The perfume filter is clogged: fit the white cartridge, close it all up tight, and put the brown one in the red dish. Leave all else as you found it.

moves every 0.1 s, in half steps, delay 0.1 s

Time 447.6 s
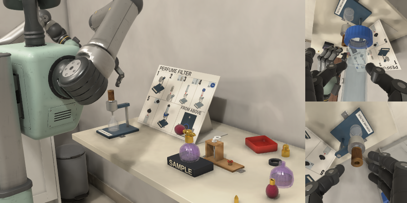C515 R450597696498594533400500494042t500470645i523530646m500530646r477530646e480508603 L424578723568567469541500591033t500526644i523420645m500476646r477422645e323557699

R499538513t500504499i500497500m500497500r500497500
R499522507t500501501
R499510501t500505500i500495500m500495500r500495500
Rt500508500i500492500m500492500r500492500
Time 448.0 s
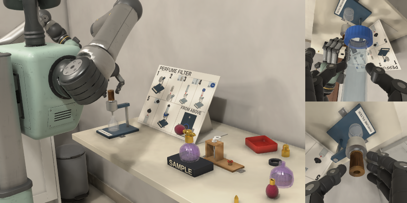C515 R450605700498594533400500494036t500473644i523527646m500527646r477527646e479513607 L424578723568567469541500591033t500526644i523420645m500476646r477422645e323557699

Rt500510500i500490500m500490500r500490500
Rt500502500i500499500m500499500r500499500
Rt500503499i500499500m500499500r500499500
Rt500507497i500499499m500497498r500499499
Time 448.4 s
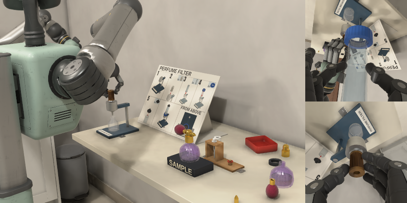C515 R450605700498594534400500494025t500479645i523519646m500521647r477519646e479514607 L424578723568567469541500591033t500526644i523420645m500476646r477422645e323557699

R501498496t500509497i500497499m500494498r500497499
Ri500497499r500497499
R500494497t500507498i500497499m500492498r500497499
R500480497m500491498
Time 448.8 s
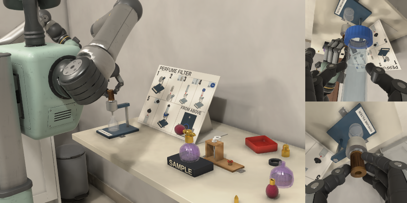C515 R450605700498594534400500494023t500482644i523518645m500523646r477518645e479514607 L424578723568567469541500591033t500526644i523420645m500476646r477422645e323557699

R504464493500502500500i500498500m500490498r500498500
R522460474500510500500 L498496496
R544470450500522500500e530472465
R568500430501532501500i500499500m500489497r500499500e551480457
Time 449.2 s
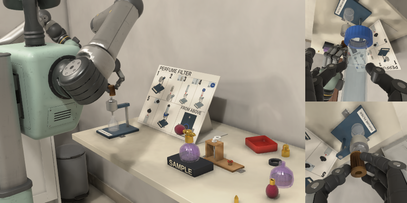C515 R453598697500594534400500499023t500482644i523516645m500523647r477516645e481510605 L424578723568567469541500591033t500526644i523420645m500476646r477422645e323557699

R585532415500540500500
R592548408500542500500 L501498496
R589548411500542500500
R588548409500542500500e558510458
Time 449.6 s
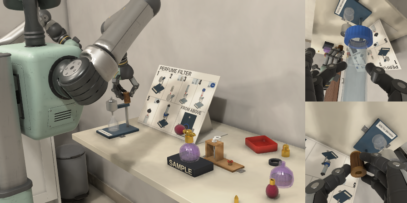C515 R471605679509594533404500528023t500482644i523515645m500523647r477515645e495508594 L424578723568567469541500591033t500526644i523420645m500476646r477422645e323557699

R589548408500542500500e554510457
R589546408500542500500e552516456
R588548412500542500500e550522459
R577558424499536499500e543530472
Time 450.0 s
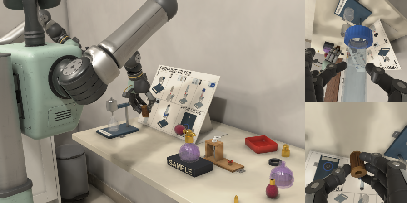C515 R490616659519594529417499556023t500482644i523515645m500523647r477515645e508511584 L424578723568567469541500591033t500526644i523420645m500476646r477422645e323557699

R562570437499530499500e536538487
R536580462500518500500e526548508
R516582482500508500500e515552522
R505568494
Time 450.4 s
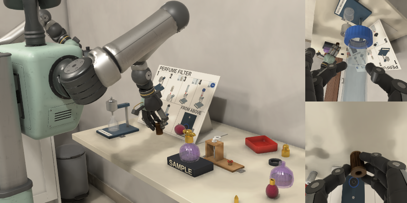C515 R502632648524594524430500571023t500482644i523515645m500523647r477515645e516519580 L424578723568567469541500591033t500526644i523420645m500476646r477422645e323556699

R500548497
R498522496
R498506496
hold
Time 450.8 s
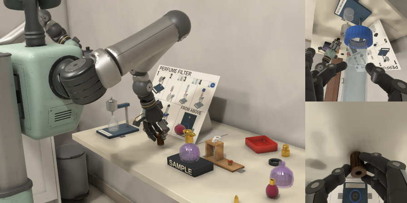C515 R502641648524594524430500571023t500482644i523515645m500523647r477515645e517526583 L424578723568567469541500591033t500526644i523420645m500476646r477422645e323557699

hold
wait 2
R501498499
hold
hold
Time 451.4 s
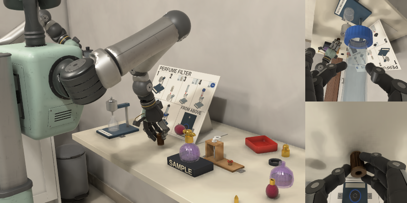C515 R502641648524594524430500571023t500482644i523515645m500523647r477515645e517526583 L424578723568567469541500591033t500526644i523420645m500476646r477422645e323557699

hold
R500500497
R500504497
R500506497
R500506497
R500506497t500506499i500499500m500488496r500499500
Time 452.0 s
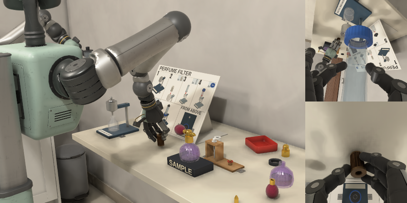C515 R502642648524594524430500571023t500482644i523515645m500523647r477515645e518527583 L424578723568567469541500591033t500526644i523420645m500476646r477422645e323557699

R500508497
R500508497
R500510497
R500510497
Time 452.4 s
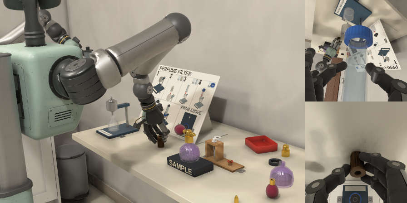C515 R502644648524594524430500571023t500482645i523515645m500522646r477515645e518528584 L424578723568567469541500591033t500526644i523420645m500476646r477422645e323557699

R500498497t500508497i500499500m500489497r500499500
hold
hold
hold
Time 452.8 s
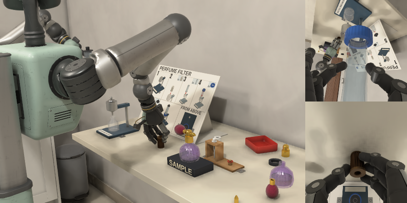C515 R502644648524594524430500571022t500482645i523514645m500522646r477514645e518529584 L424578723568567469541500591033t500526644i523420645m500476646r477422645e323557699

hold
hold
R497498497501504499500t500507498
R497500497501508499500t500503499m500495499
Rt500499500m500500501
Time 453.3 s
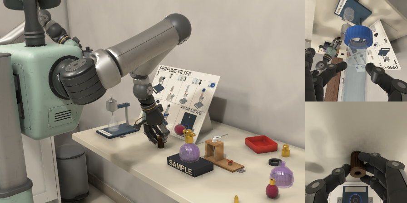C515 R502644648524594524430500572022t500482644i523514645m500522646r477514645e518529585 L424578723568567469541500591033t500526644i523420645m500476646r477422645e323557699

Ri500501500m500501500r500501500
Rt500499500
Rt500499500i500502500m500501499r500502500
Rt500498500i500503500m500502500r500503500
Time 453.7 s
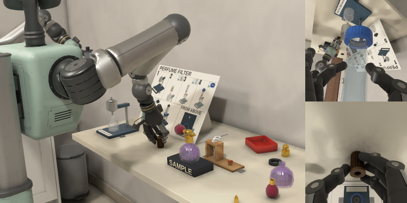C515 R502644648526594523432500574025t500480645i523514645m500523647r477514645e517529585 L424578723568567469541500591033t500526644i523420645m500476646r477422645e323557699

R500494497t500493500i500508501m500506500r500508501
R500478497t500490500i500512501m500509500r500512501
R503458497t500489500i500513501m500509500r500513501
R522432491m500505500
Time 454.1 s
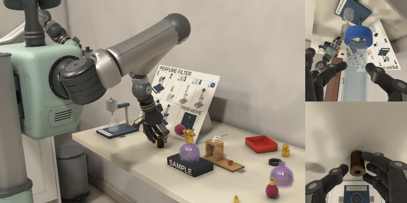C515 R502643648526594523432500574036t500475645i523521646m500528647r477521646e517528585 L424578723568567469541500591033t500526644i523420645m500476646r477422645e323557699

R549418483m500501500e511450442
R585434473i500503500m500499500r500503500e522464424
R616464466m500498500e542502414
R636480463e549526409
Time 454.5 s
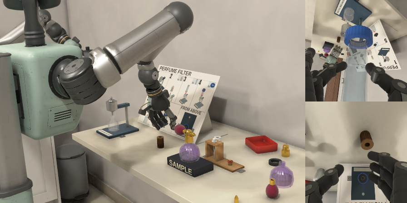C515 R512628645526594523432500574047t500468645i523530646m500533647r477530646e520519572 L424578723568567469541500591033t500526644i523420645m500476646r477422645e323557699

R636484463e544538418
R630484463500502500500e534538428
R616484466
R584488475
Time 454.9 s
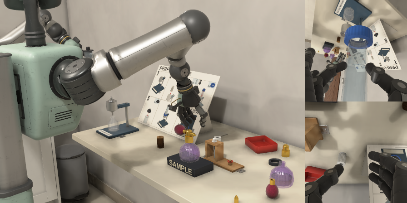C515 R541625637525594523433499574046t500467645i523531646m500531647r477531646e529526553 L424578723568567469541500591033t500526644i523420645m500476646r477422645e323557699

R555492483
R525496491
hold
R500498497
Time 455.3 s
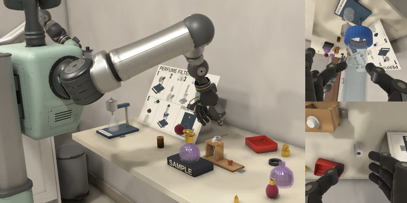C515 R554624633525594523433500574046t500467645i523531646m500531647r477531646e531528548 L424578723568567469541500591033t500526644i523420645m500476646r477422645e323557699

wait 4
R501498496
hold
hold
hold
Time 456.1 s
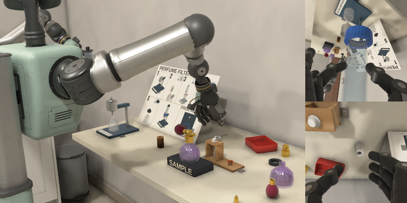C515 R554623633525594523433500574046t500467645i523531646m500531647r477531646e531528548 L424578723568567469541500591033t500526644i523420645m500476646r477422645e323557699

R501512501
R504526504t500504499i500499500m500498499r500499500
R507546510t500501500m500499500e509538522
R510560515t500502500m500499500e512552525
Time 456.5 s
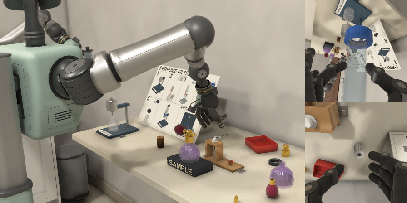C515 R555627634525594523433500574044t500469644i523531646m500530646r477531646e531529549 L424578723568567469541500591033t500526644i523420645m500476646r477422645e323557699

R512566517t500505499i500497500m500497500r500497500
R512562517t500502500m500498500
R509548511t500505500i500495500m500495500r500495500
R504534507t500507500i500492500m500492500r500492500
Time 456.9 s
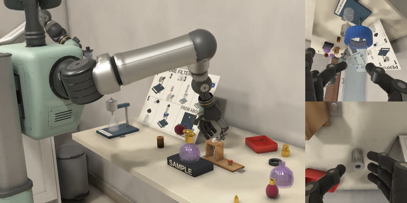C515 R558641638525594523433500574039t500471644i523528646m500528646r477528646e533539554 L424578723568567469541500591033t500526644i523420645m500476646r477422645e323557699

R501514501t500510500i500490500m500490500r500490500
R500504497t500511500i500489500m500489500r500489500
R500498497t500502500i500499500m500499500r500499500
Rt500504499i500500499m500498499r500500499
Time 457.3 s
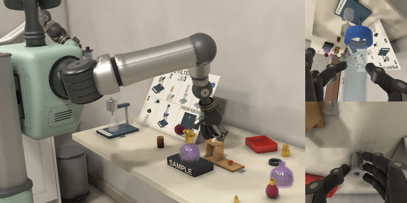C515 R558644639526594523433500574023t500479645i523517646m500520647r477517646e533542556 L424578723568567469541500591033t500526644i523420645m500476646r477422645e323557699

Rt500507497i500499499m500495498r500499499
Rt500508497
Rt500509497i500496499m500492498r500496499
hold
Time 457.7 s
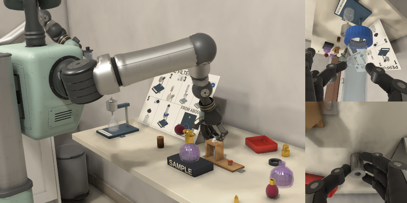C515 R558644639525594523433500574022t500481644i523517645m500521647r477517645e533542556 L424578723568567469541500591033t500526644i523420645m500476646r477422645e323557699

R500496497t500507498m500491498
R500480497i500498500m500490497r500498500
R499458499m500489497
R490424502500498500500e491458497
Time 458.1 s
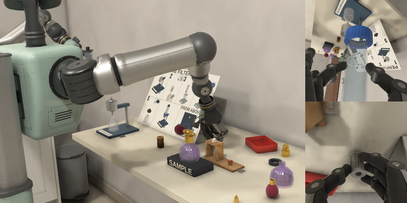C515 R558642639526594523433500574022t500482644i523514645m500522647r477515645e533541556 L424578723568567469541500591033t500526644i523420645m500476646r477422645e323557699

R473402508499494501500e486444500
R440410529500486500500e482450513
R408430545500478500500e478460532
R391450555499474499500e476468546
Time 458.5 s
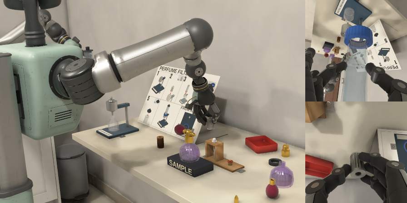C515 R549624644524594525427500569022t500482644i523514645m500522647r477514645e531531555 L424578723568567469541500591033t500526644i523420645m500476646r477422645e323557699

R387460559500474500500e474474555
R387466559499474501500e469476559
R386464558500472500500e465476561
R385462559500472500500e461476562
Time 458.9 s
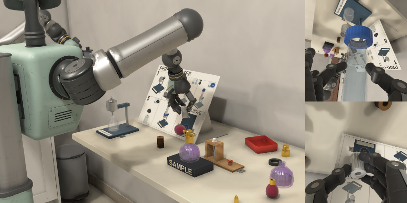C515 R525615658518594529415500553022t500482644i523514645m500522647r477514645e525525566 L424578723568567469541500591033t500526644i523420645m500476646r477422645e323557699

R386462558500472500500e457478564
R387462556501474501500e454480564
R387462559501474501500t500507498m500488497r500498500e448482564
R386464558500472500500e443484564
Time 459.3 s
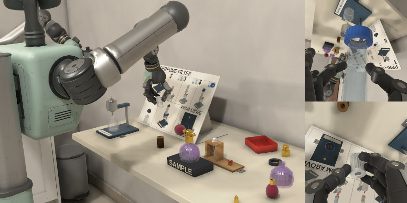C515 R500607672512594532406500535022t500482644i523514645m500522647r477514645e516519579 L424578723568567469541500591033t500526644i523420645m500476646r477422645e323557699

R385464559500472500500e437486564
R385462559500472500500e430486563
R385462559501472501500e424488561
R385462559501472501500e418490558
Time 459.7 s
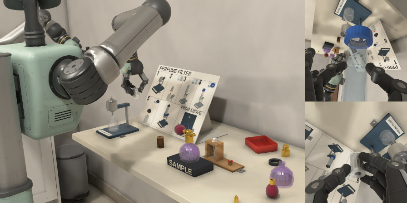C515 R476599685506594533401501515022t500482644i523514645m500521647r477513645e503515593 L424578723568567469541500591033t500526644i523420645m500476646r477422645e323557699

R390464556500474500500
R407480547500478500500
R428500536501482501500
R461518518
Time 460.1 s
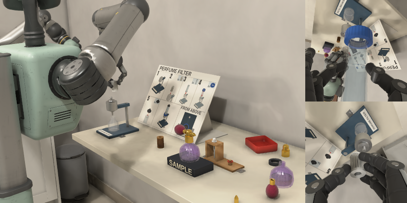C515 R453594698499594533400501496022t500482644i523514645m500521647r477513645e485514604 L424578723568567469541500591033t500526644i523420645m500476646r477422645e323557699

R489528503
R501522496
hold
hold
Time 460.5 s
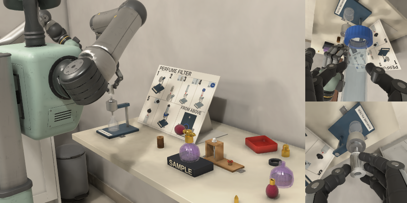C515 R450599700498594534400500494022t500482644i523514645m500521647r477513645e483517608 L424578723568567469541500591033t500526644i523420645m500476646r477422645e323557699

hold
hold
R501500496501498501500
R503502494502498504500
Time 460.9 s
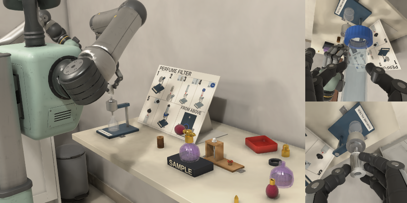C515 R450598700498594534400500494022t500482644i523514645m500521647r477513645e483517608 L424578723568567469541500591033t500526644i523420645m500476646r477422645e323557699

R503504491502500507500t500508498i500499500m500488496
R503504491500502508500
R501506493500500506500
R498508496
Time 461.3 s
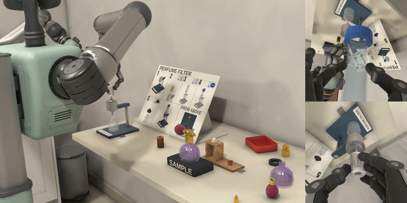C515 R451600699494594535400496494022t500482644i523513645m500521647r477513645e487518607 L424578723568567469541500591033t500526644i523420645m500476646r477422645e323557699

R498510496
R500508497
R501510496
R500510497
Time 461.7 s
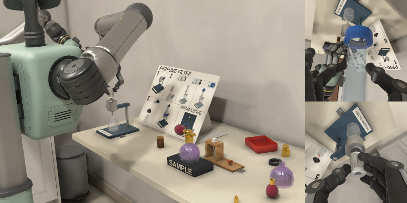C515 R451602699493593535400495493022t500482645i523513645m500521647r477513645e488520607 L424578723568567469541500591033t500526644i523420645m500476646r477422645e323557699

R500510497
R500508497
R498510496t500509497i500499500m500487496
R498510496
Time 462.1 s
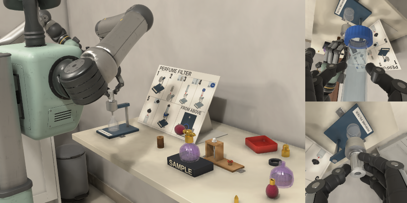C515 R451605699493593535400495493022t500482645i523513645m500521647r477513645e488521607 L424578723568567469541500591033t500526644i523420645m500476646r477422645e323557699

R500508494
R500498497
hold
hold
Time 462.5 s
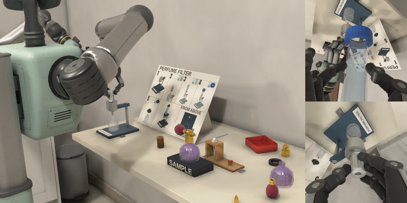C515 R451605699493593535400495493021t500482644i523512645m500521647r477513645e488522608 L424578723568567469541500591033t500526644i523420645m500476646r477422645e323557699

hold
hold
hold
R498498496500504500500t500505499m500492498
R500498494500508500500t500501500m500499500r500499500
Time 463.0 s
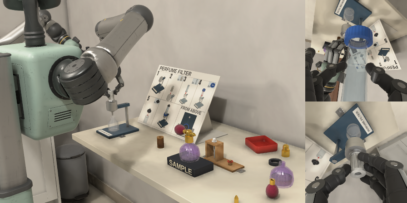C515 R451605699493593535400495494021t500482644i523512645m500521647r477513645e488522608 L424578723568567469541500591033t500526644i523420645m500476646r477422645e323557699

Rt500499500i500501500m500501500r500501500
hold
Rt500499500i500502500m500501500r500502500
Rt500499500i500502500r500502500
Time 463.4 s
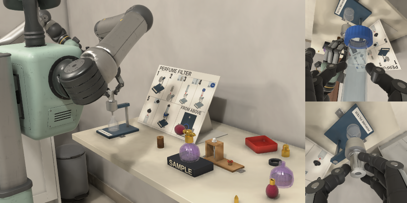C515 R451605699494593535400495497025t500480645i523512645m500523648r477514646e488522608 L424578723568567469541500591033t500526644i523420645m500476646r477422645e323557699

Rt500495499i500505500m500504499r500505500
R500496497t500491500i500511501m500507499r500510501
R500482497t500489500i500515501m500509499r500513501
R501466493500502500500t500491501i500513502r500512501 L501498493
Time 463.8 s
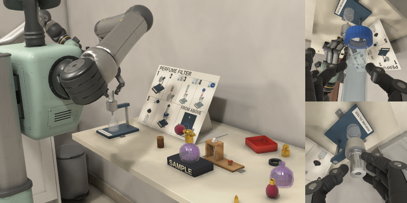C515 R451604699494594535400495497034t500475645i523520645m500527647r477521646e488522608 L424578723568567469541500591033t500526644i523420645m500476646r477422645e323557699

R516460477500508500500t500494500m500503500 L514498483
R533464456500516500500m500499500 L527496468
R556494432501528499500i500502500m500499500 L551496449
R572528414500536497500e562502457 L567496431
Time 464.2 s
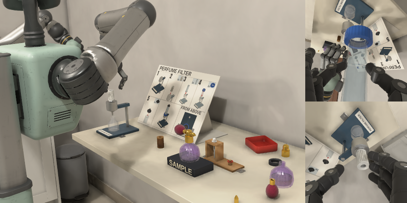C515 R455597693497594535400495506045t500468645i523530647m500531647r477530647e491517603 L428578719568567469541500591033t500526644i523420645m500476646r477422645e324557699

R579548407499538499500e562510457 L577498424
R576548407499538499500e558512456 L574500427
R575548408497538497500e554516457 L559510440
R573548410497538497500e550518459 L544520453
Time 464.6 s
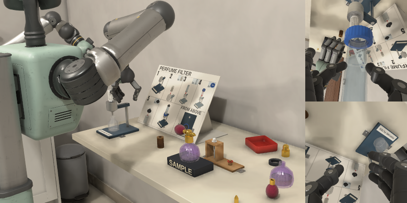C515 R472608673509594534406496534046t500468645i523531647m500531647r477531647e505519593 L444578704567567470541500591033t500526644i523420645m500476646r477422645e330561703

R572546411497538497500e547518456 L522536474
R573548407499538499500e544518453 L507550487
R571544413500536497500e541522456 L498554496
R565538421500534497500e534520461 L497552497
